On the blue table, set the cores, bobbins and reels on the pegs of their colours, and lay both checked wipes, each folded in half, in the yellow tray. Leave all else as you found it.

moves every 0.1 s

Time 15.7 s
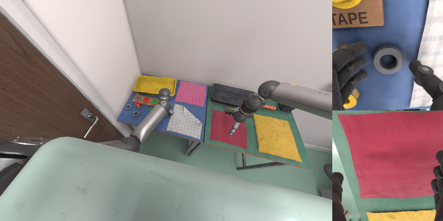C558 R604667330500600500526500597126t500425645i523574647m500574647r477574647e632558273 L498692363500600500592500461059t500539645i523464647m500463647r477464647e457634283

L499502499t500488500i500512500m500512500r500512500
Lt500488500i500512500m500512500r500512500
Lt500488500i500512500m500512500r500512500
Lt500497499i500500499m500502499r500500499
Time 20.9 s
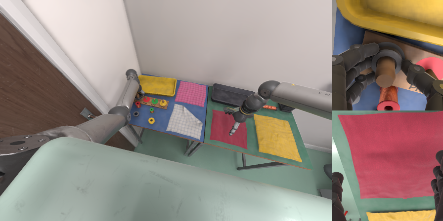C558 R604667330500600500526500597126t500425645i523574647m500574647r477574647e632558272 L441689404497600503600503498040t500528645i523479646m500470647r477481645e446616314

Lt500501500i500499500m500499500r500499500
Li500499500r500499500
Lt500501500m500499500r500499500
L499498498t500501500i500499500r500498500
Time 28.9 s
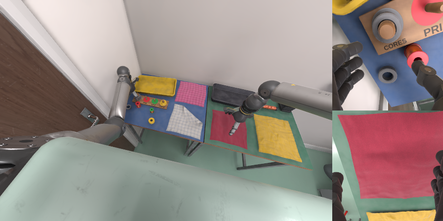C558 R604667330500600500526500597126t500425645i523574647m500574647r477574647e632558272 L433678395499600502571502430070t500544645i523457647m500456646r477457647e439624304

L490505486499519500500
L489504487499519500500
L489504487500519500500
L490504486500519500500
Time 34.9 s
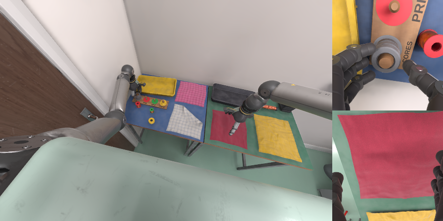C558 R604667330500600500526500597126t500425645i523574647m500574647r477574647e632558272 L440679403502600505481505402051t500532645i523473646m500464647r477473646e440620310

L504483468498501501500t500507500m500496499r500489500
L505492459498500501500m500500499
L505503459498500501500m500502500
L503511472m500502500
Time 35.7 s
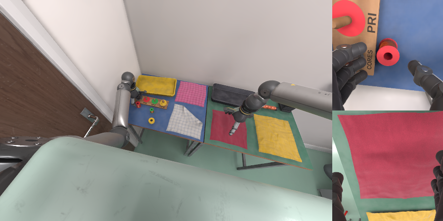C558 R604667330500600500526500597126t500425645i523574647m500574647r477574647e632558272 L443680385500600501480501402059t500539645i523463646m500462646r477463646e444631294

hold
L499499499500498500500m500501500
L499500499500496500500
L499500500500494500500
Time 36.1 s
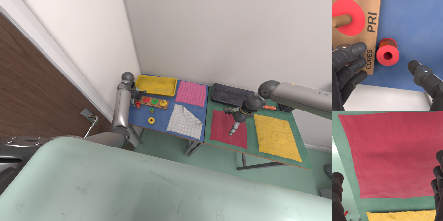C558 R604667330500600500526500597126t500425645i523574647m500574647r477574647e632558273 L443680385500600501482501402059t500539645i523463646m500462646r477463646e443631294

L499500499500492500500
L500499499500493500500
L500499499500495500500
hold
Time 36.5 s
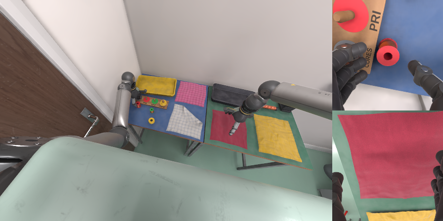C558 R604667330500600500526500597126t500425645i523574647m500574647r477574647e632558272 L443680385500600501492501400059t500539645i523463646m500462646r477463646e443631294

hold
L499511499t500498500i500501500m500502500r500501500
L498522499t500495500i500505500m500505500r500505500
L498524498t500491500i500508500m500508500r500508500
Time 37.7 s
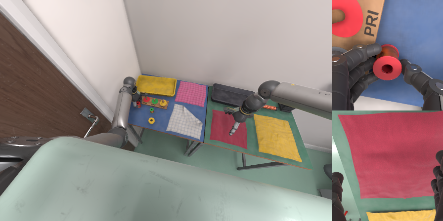C558 R604667330500600500526500597126t500425645i523574647m500574647r477574647e632558273 L442689385500600501493501400029t500524646i523481646m500477648r477481646e442631294

L500485500t500485494i500503498m500510496r500504498
L500472500t500485495i500505499m500513496r500506499
L503463502t500488496m500516495r500504499
L513466512500503500500t500490497
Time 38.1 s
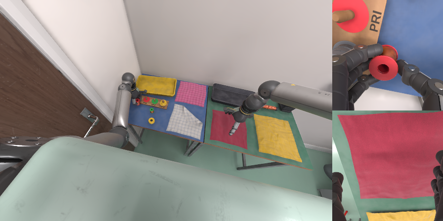C558 R604667330500600500526500597126t500425645i523574647m500574647r477574647e632558272 L443679385500600501493501400027t500519644i523485645m500474648r477486645e443630294

L523474522499506500500i500502500m500518495r500502500
L528484526499507500500t500489497i500502500m500519495
L528491526500507500500
L521495519500505499500
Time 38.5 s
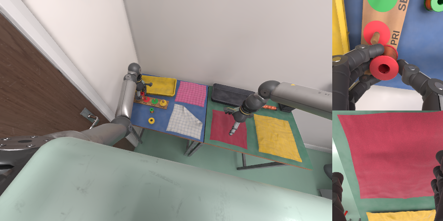C558 R604667330500600500526500597126t500425645i523574647m500574647r477574647e632558272 L454672396500600500483500401027t500519644i523486645m500474648r477487645e447623305

L513496512501503499500t500487495i500502499m500519494r500501499
L506498504
L501498500
L499499499500500500500
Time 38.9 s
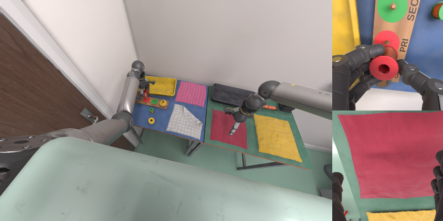C558 R604667330500600500526500597126t500425645i523574647m500574647r477574647e632558272 L458671399500600501480501402027t500519644i523487644m500474648r477488644e448621309

hold
hold
L499500498503500499500
L499501497505500498500
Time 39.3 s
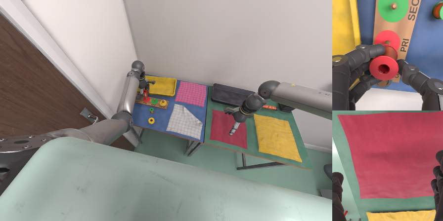C558 R604667330500600500526500597126t500425645i523574647m500574647r477574647e632558272 L458671399501600502480502402027t500519644i523487644m500474648r477488644e448621308

L499504496505500498500m500520494
L498506497503500498500
L498510498502500499500
L499514499
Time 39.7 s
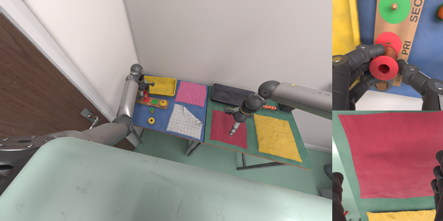C558 R604667330500600500526500597126t500425645i523574647m500574647r477574647e632558272 L458674399503600507481508402027t500519644i523487644m500474648r477488644e448624305

L499520499
L499522499
L499520498
L500512499
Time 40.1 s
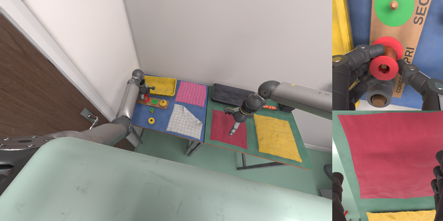C558 R604667330500600500526500597126t500425645i523574647m500574647r477574647e632558272 L458684399503600507480508402027t500519644i523487644m500474648r477488644e447624304

L500505499
hold
hold
hold
L499500499t500494498i500501500m500511497
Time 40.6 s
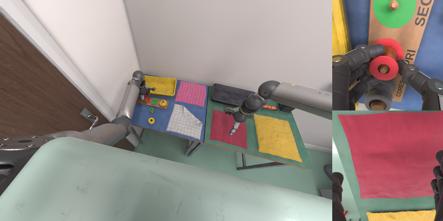C558 R604667330500600500526500597126t500425645i523574647m500574647r477574647e632558272 L458685399503600507481508402027t500519644i523487644m500474648r477488644e446624304

Lt500501500i500501500m500501500
Li500499500m500499500r500499500
hold
Lt500501500i500498500m500499500r500498500
L500498499i500498500m500499500r500498500
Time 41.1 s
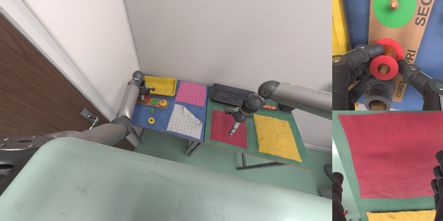C558 R604667330500600500526500597126t500425645i523574647m500574647r477574647e632558272 L458686399503600508481508402031t500521645i523486645m500472648r477487644e446624304

L500493499t500505499i500494500m500495499r500494500
L500486498t500509500i500488501m500494499r500488502
L501476494t500512500i500485502m500492499r500484503
L505470488499500500500t500512500i500484501m500493499r500483502
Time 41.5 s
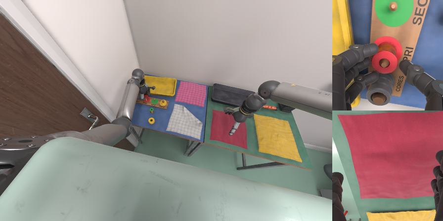C558 R604667330500600500526500597126t500425645i523574647m500574647r477574647e632558272 L458680398503600508481508402043t500528645i523476646m500467647r477477645e447625303

L512477475498500501500i500490501m500496499
L518490463497500501500t500505500m500499499
L521498457497500501500m500502500r500497500
L520500458497500501500i500499500e510513473
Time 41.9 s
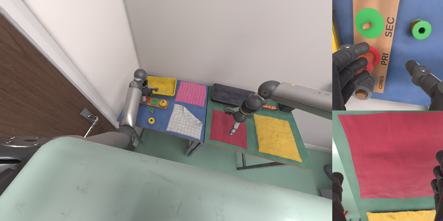C558 R604667330500600500526500597126t500425645i523574647m500574647r477574647e632558272 L465674384502600505480505402054t500535645i523467646m500464646r477466646e451631293

L517506463497500501500e508510477
L514512470497501501500
L508516481
L502514492499500500500
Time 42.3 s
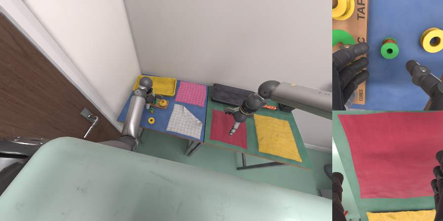C558 R604667330500600500526500597126t500425645i523574647m500574647r477574647e632558273 L471678372500600501480501402053t500536645i523466646m500465647r477466646e453635284

L499509498
hold
hold
hold
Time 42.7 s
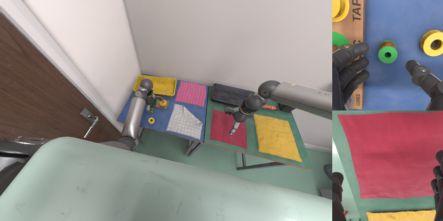C558 R604667330500600500526500597126t500425645i523574647m500574647r477574647e632558273 L471681371500600501480501402053t500536645i523466646m500465647r477466646e452635283

L500510499t500499500i500502500m500502500r500501500
L499522499t500495500i500505500m500505500r500505500
L498523499t500492500i500509500m500509500r500508500
L499517499t500489500i500511500m500511500r500511500
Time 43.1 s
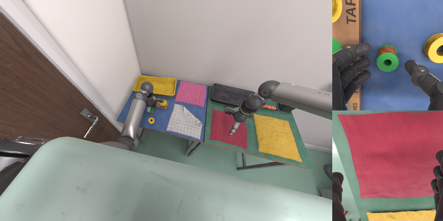C558 R604667330500600500526500597126t500425645i523574647m500574647r477574647e632558273 L471688371500600501480501402046t500533645i523470647m500469647r477469646e450635283

L500508499t500488500i500512500m500512500r500511500
Lt500488500i500512500m500512500r500511500
L499500499t500488500i500512500m500512500r500511500
Lt500500499i500499500m500500499r500499500
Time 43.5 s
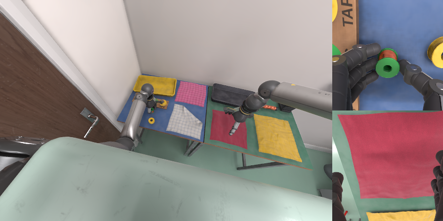C558 R604667330500600500526500597126t500425645i523574647m500574647r477574647e632558273 L472690371500600501480501402024t500522645i523483647m500480648r477482646e450635283

Lt500496498i500499499m500503498r500499499
L499499499t500491495i500500498m500506496r500500498
L499493500t500487495i500504498m500508497r500504498
L500485501
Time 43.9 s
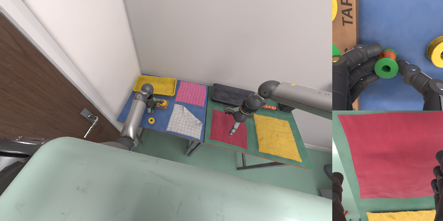C558 R604667330500600500526500597126t500425645i523574647m500574647r477574647e632558273 L471689371500600501480501402023t500519643i523484645m500478647r477482645e450635283

L501476508i500504499m500512497r500504500
L503469516m500514496
L505467526i500503500m500515496r500503500
L505471532
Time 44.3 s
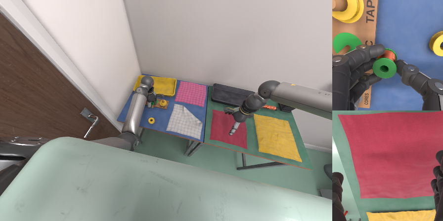C558 R604667330500600500526500597126t500425645i523574647m500574647r477574647e632558273 L473678378500600501480501402022t500518643i523488644m500477647r477486645e453632290

L505478537t500491498i500502500m500515496
L505487536500499500500
L504494526
L502498516t500490497i500501500m500516496r500502500
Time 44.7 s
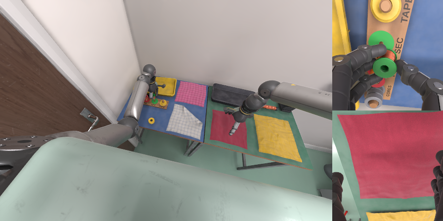C558 R604667330500600500526500597126t500425645i523574647m500574647r477574647e632558272 L476672392500600500481500402022t500518644i523489644m500477647r477487645e455623304

L501499507i500502500m500517495
hold
hold
Lt500489496m500518494r500501499
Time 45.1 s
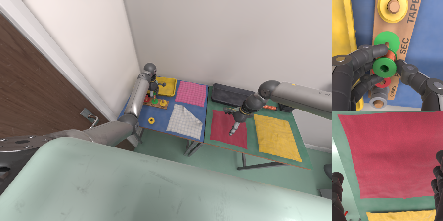C558 R604667330500600500526500597126t500425645i523574647m500574647r477574647e632558272 L476672395500600501481501402022t500517644i523491644m500477648r477489645e455622306

L499500499501500500500
L499501498503500498500
L499501497505500497500
L499503496506500497500
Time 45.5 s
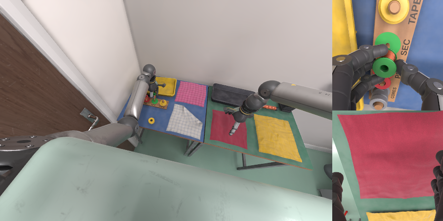C558 R604667330500600500526500597126t500425645i523574647m500574647r477574647e632558272 L476673394502600505481505402022t500517644i523491644m500477648r477490644e455624303

L499505497505500497500
L499508498
L499512499
L499520499
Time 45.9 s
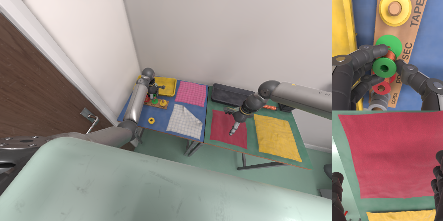C558 R604667330500600500526500597126t500425645i523574647m500574647r477574647e632558273 L476677394505599509481510402022t500517644i523491644m500477648r477490644e454626300

L499525499
L499522499
L499513499
L500506499
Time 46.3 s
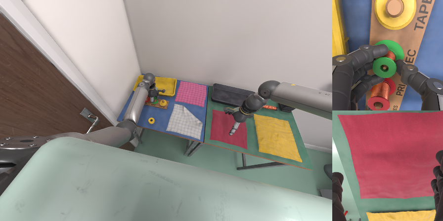C558 R604667330500600500526500597126t500425645i523574647m500574647r477574647e632558272 L476686394505599509481510402022t500517644i523491644m500477648r477490644e452626300

hold
hold
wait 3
L500498498t500490497m500519494r500500501
hold
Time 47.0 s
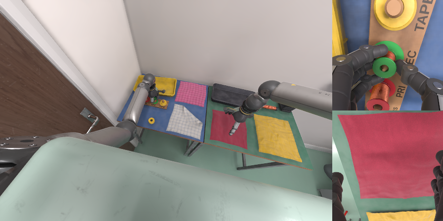C558 R604667330500600500526500597126t500425645i523574647m500574647r477574647e632558272 L476686394505599509481510402022t500517644i523491644m500477648r477490644e452626300

hold
hold
L500499499t500492498m500515496
L500500499t500497499m500505499
Lt500501500m500499500
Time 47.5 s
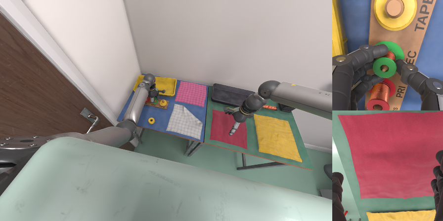C558 R604667330500600500526500597126t500425645i523574647m500574647r477574647e632558272 L476686394505599509481510402023t500518645i523491644m500477648r477490645e452626300

Li500499500r500499500
Lt500501500i500498500r500498500
L499498499t500501499m500500499
L499492499t500503499i500496500m500497499r500496500
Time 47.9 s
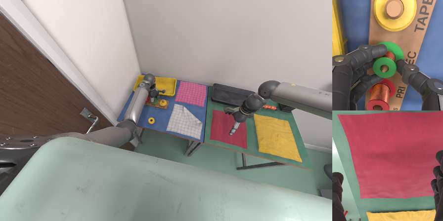C558 R604667330500600500526500597126t500425645i523574647m500574647r477574647e632558272 L476686394505599509481510402027t500519645i523490644m500475648r477488645e452626300

L499485498t500508500i500490501m500494499r500490501
L499476494t500513500i500485502m500491499r500486502
L498471487t500516500i500482502m500490499r500483502
L496482473499500501500t500513500i500483501m500491499r500484501
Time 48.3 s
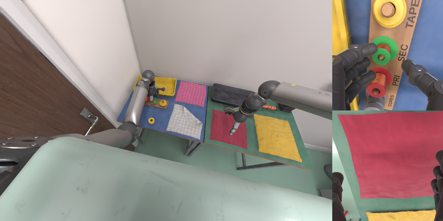C558 R604667330500600500526500597126t500425645i523574647m500574647r477574647e632558272 L476676390505599509481510402048t500532645i523474646m500466647r477474647e454628298

L495496459497501501500t500512500i500485500m500491499r500486500
L495506452497501501500t500509500i500488500m500492500r500488500
L495509453497500502500i500492500m500496500
L495510453497500502500m500499500
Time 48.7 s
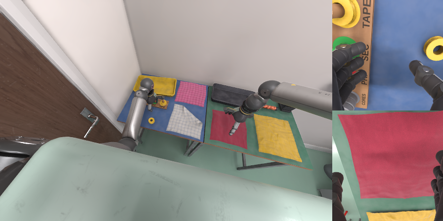C558 R604667330500600500526500597126t500425645i523574647m500574647r477574647e632558273 L474679370502600505480506402065t500541645i523461646m500458647r477461647e453635282

L495509454497500501500m500501500
L495508457497500501500
L496507462498500501500
L496506470498500501500
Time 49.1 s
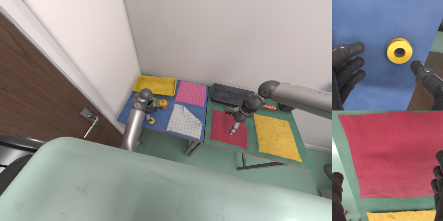C558 R604667330500600500526500597126t500425645i523574647m500574647r477574647e632558273 L473682353501600502480503402065t500542645i523460646m500459647r477460647e451639267

L497504480
L498501491e503500496
hold
hold
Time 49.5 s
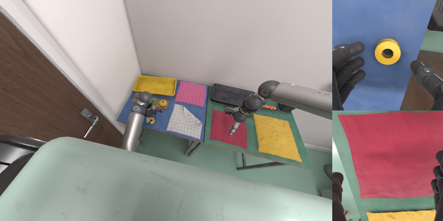C558 R604667330500600500526500597126t500425645i523574647m500574647r477574647e632558273 L472683349500600501480501402065t500542645i523460646m500459647r477460647e451640262

hold
hold
L499500499500500500500
L499506499t500496500i500503500m500504500r500503500
L498517500t500493500i500507500m500507500r500507500
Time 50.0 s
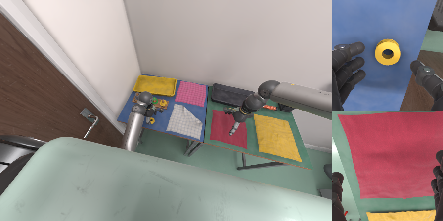C558 R604667330500600500526500597126t500425645i523574647m500574647r477574647e632558273 L472684350500600501480501402065t500542645i523460646m500459647r477460647e451640262

L498523500t500489500i500510500m500510500r500510500
L499521499t500488500i500512500m500511500r500512500
L499513499500500500500t500488500i500512500m500512500r500512500
L499506499t500488500i500512500m500512500r500512500
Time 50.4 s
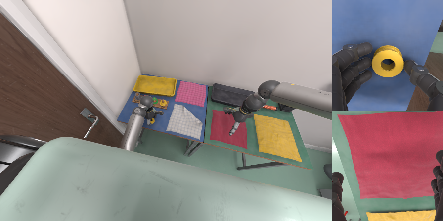C558 R604667330500600500526500597126t500425645i523574647m500574647r477574647e632558273 L472693350500600501480501402042t500531645i523472646m500471647r477472647e448640262

L499501499t500495500i500512500r500512500
Lt500498500i500499500m500502500r500500499
Lt500493498i500499499m500505498r500500499
Lt500487495i500501498m500508497r500501498
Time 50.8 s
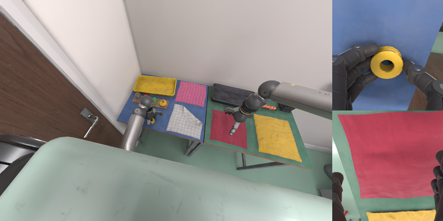C558 R604667330500600500526500597126t500425645i523574647m500574647r477574647e632558273 L472693350500600501480501402038t500528645i523478646m500472648r477478646e448640262

L499495500t500485495i500504498m500509497r500504498
L500487500t500486496i500506499m500512497r500506499
L504480509i500505499m500515496
L512478523m500516496
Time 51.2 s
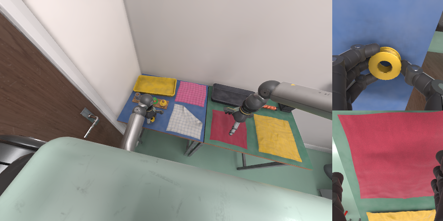C558 R604667330500600500526500597126t500425645i523574647m500574647r477574647e632558273 L473688351500600501480501402035t500523644i523481645m500471647r477481645e449640264

L519478535
L522479542
L523479544
L523479544500500500500
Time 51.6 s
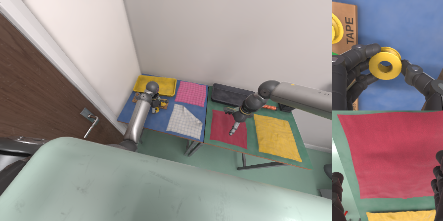C558 R604667330500600500526500597126t500425645i523574647m500574647r477574647e632558273 L482680368500600501480501402035t500524644i523482645m500471647r477482645e455635282

L523483544
L522489543
L519494536
L513497525
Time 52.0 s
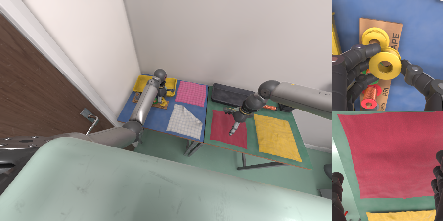C558 R604667330500600500526500597126t500425645i523574647m500574647r477574647e632558272 L492675386499600500480500402035t500524644i523482645m500471647r477482645e460624301

L506499513
L502499505
hold
hold
